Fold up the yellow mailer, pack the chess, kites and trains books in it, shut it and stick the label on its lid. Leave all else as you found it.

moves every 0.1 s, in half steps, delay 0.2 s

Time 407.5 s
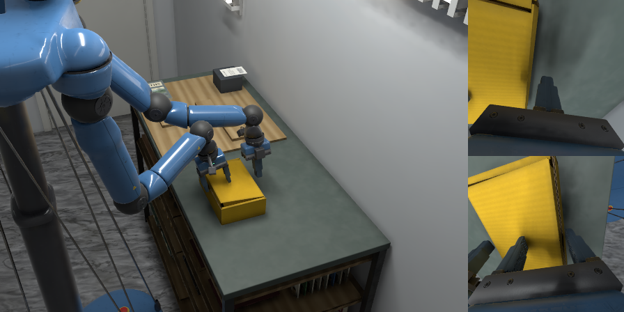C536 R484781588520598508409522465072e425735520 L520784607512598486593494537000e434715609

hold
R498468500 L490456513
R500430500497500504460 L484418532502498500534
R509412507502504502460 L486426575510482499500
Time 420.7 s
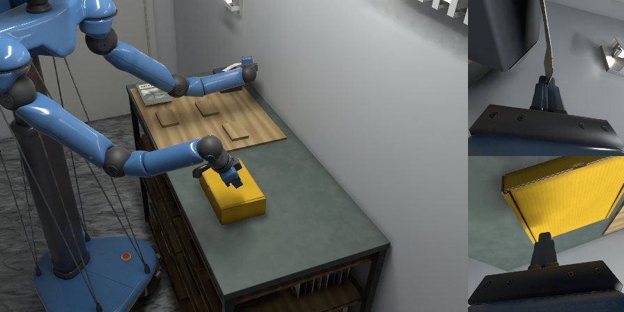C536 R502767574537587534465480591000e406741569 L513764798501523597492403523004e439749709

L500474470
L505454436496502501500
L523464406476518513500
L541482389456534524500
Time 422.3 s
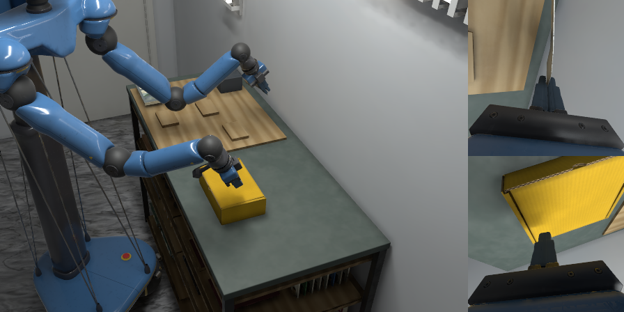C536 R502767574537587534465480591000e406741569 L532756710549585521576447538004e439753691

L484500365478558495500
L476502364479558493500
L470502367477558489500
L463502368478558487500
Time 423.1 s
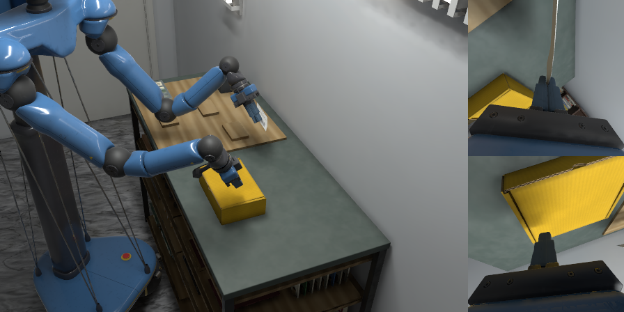C536 R502767574537587534465480591000e406741569 L519756651547574451577439483004e430761682

L424504389472556472500
L415506396470554468500
L406506403466554465500
R499500504 L401504414465552463500
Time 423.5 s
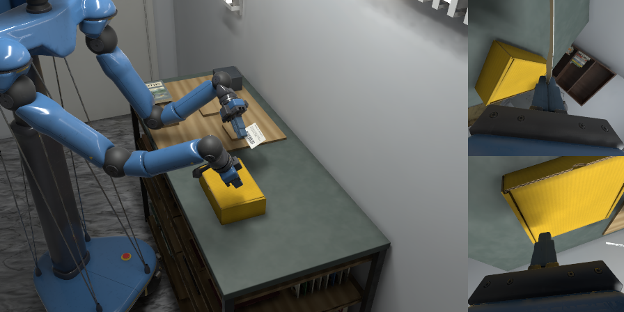C536 R502767574537587534465480591000e406741569 L503757625532552421551420468004e419768679

R504502517 L391506425461550458500
R510504532 L393510437459546460500
R511506540 L433530457473528476500
R511506540 L479548473
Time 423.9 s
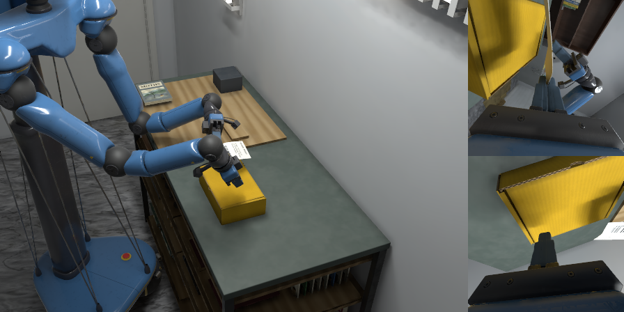C536 R503768576537587534465480591000e406741570 L480758607508522403513403480004e404774678

R513508540 L498550482502500502500
R511506536 L502540488504500503500
R505504521 L501522496
hold
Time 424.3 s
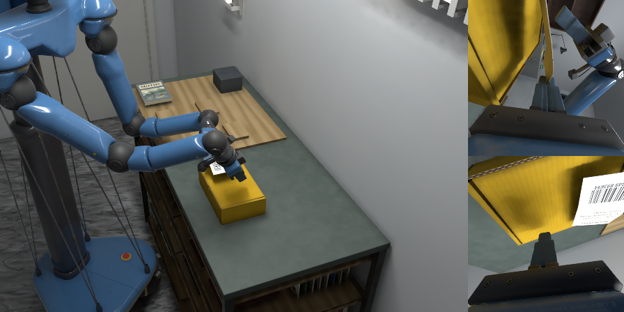C536 R505769585537587534465480591000e407741574 L475767601501514401506401486004e398776678

L500500500
hold
hold
hold
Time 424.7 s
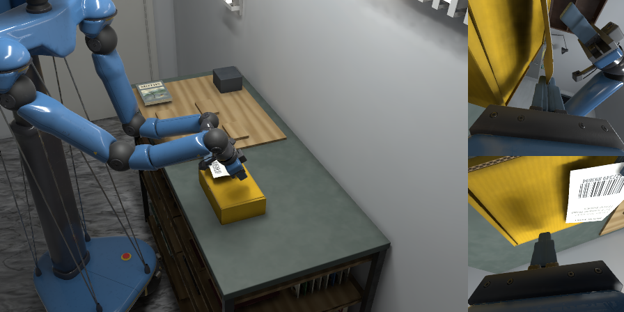C536 R506770587537587534465480591000e408740576 L475769601501515401506401485004e398776678

hold
R498500498
hold
hold
hold
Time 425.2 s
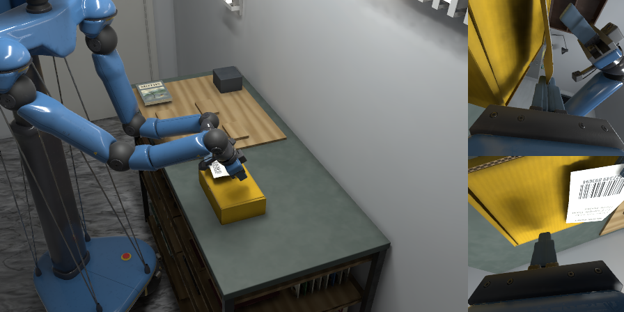C536 R506770586537587534465480591000e407740576 L475769601501515401506401485004e398776678

R497500538 L500510500500500500504
R494500576 L502522502
R492502592 L503524505
R492504588 L503524505
R494524562 L504524503
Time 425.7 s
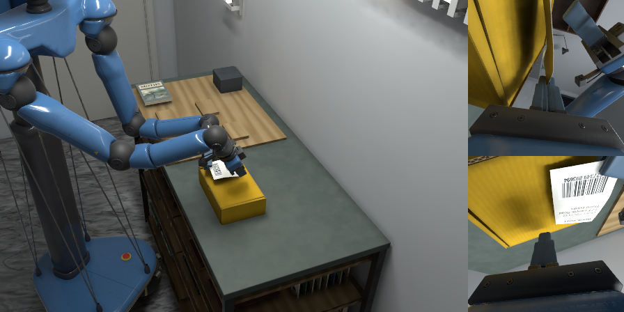C536 R505770597537587534465479591000e406742582 L475772601501515401506401485004e398776678

R498544532 L504524501
R499546510 L502514498
R500534502 L500504498500500500510
R500518500 L498500500500500500508
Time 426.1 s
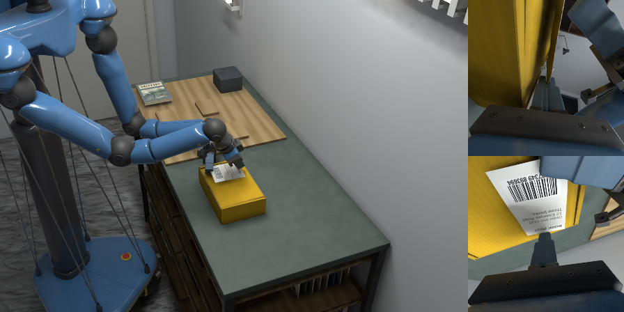C536 R504775608537587533465480591000e405744586 L476776602501514401506401486005e398776678

L494504501
L478500501
R500508500 L461494507502500502528
R496490499 L464484527504500503500
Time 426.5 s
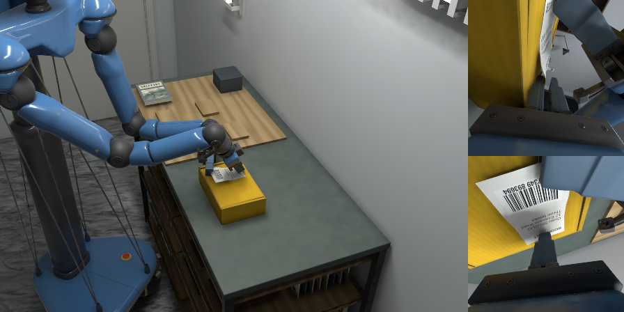C536 R504779608538586534465480591000e404745586 L476776601501514401505401486012e398776678

R488470496 L477472547506500503500
R466474485 L490460557506500503500
R444494478 L496454558506500503500
R456512484 L498452556508500503500
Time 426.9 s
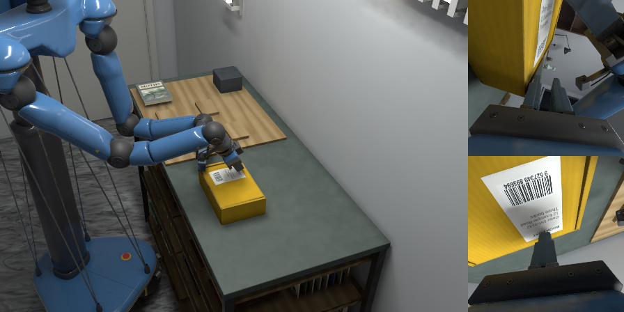C536 R502775608537587534465480591000e402748586 L469772609502518402507402482036e391778681

R483522492 L499454550508500503500
R498526498 L500472532
R502516500 L501492510500502500500
R498488500
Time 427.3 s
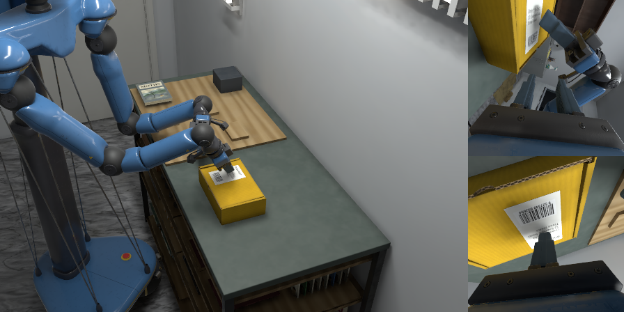C536 R495777605537587534465480591000e397753585 L468763620502523403509403478040e393777682

R490468497
R464472485 L500500500
R443494476
R456514484
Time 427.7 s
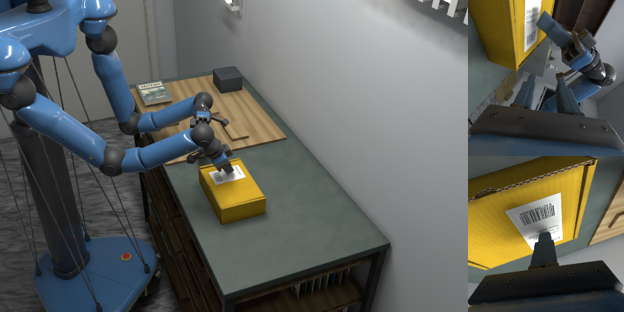C536 R494776605537587533465480591000e397753585 L469762621501523403509403478040e393777682

R483524494
R496526499
R500516500
R500482498
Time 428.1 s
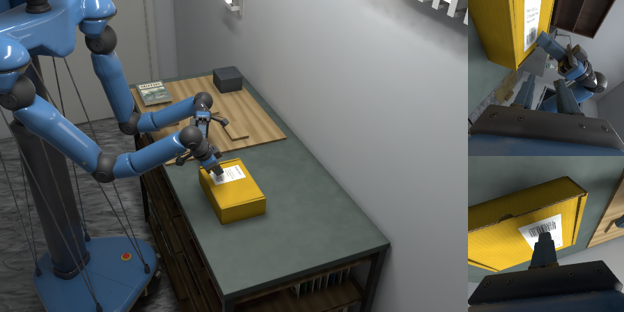C536 R485777601537586534465480591000e391759583 L468762621501523403509403478040e393777682

R503452490502500498540
R509448463505500495500
R515458435505502493500
R519468422507502491500
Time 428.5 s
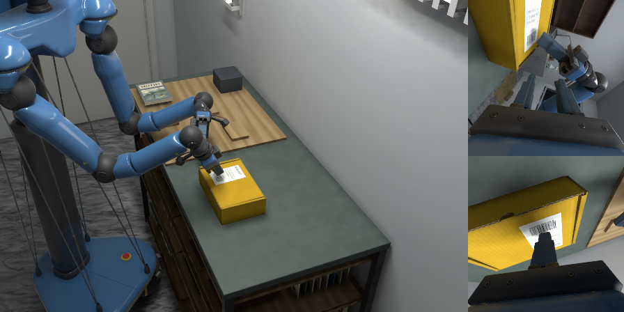C536 R486774600538586534465479591000e392758582 L469762621501523403509403478040e393777682

R520472414507502491500
R520476414507504491500
R519478420507504491500
R511486451
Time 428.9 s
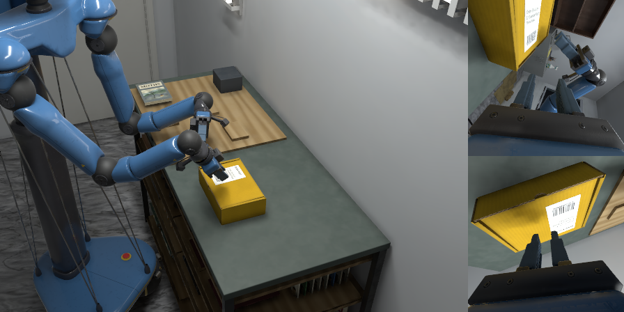C536 R489766584543582538465477591029e394755574 L469762621501523403509403478040e393777682

R502496484500500498500
hold
hold
hold
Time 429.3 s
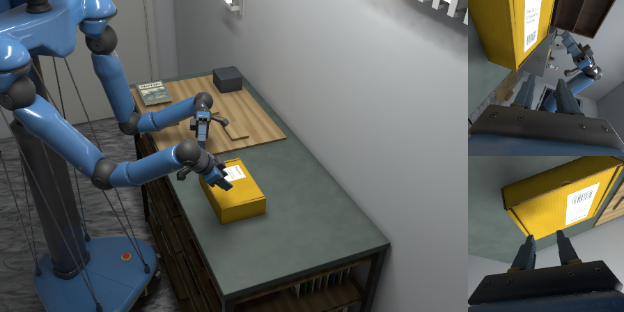C536 R492763572547579540465475590040e395753568 L468762621501523403509403477040e393777682

hold
R500498502 L498498498
hold
hold
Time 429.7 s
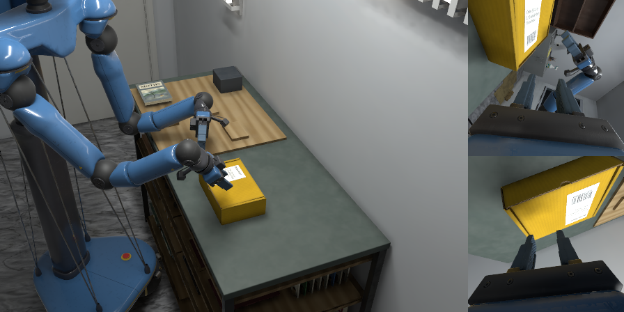C536 R492763573547579540465476590040e395753568 L468762621501523403509403478040e393777682

hold
hold
hold
hold
